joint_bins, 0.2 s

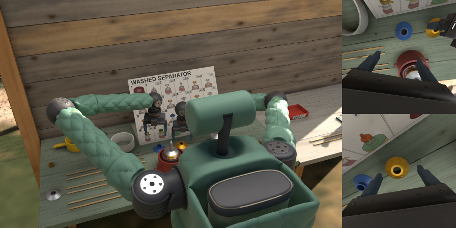R joints 85 38 -98 102 -97 79 -98, 774 -125 45, 0 0 -100, -30 -95 0, 94. L joints 105 31 -111 107 98 -74 49, 733 49 159, 0 0 -100, -39 -92 0, 97. Torso joints 629. Base. Camera -657 407 1199, 80 -26 -54, -32 -95 -2

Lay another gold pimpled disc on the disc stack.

124 125 126 125 124 124 129 219 124 132 127 112 128 128 109 225 128 128 128 128
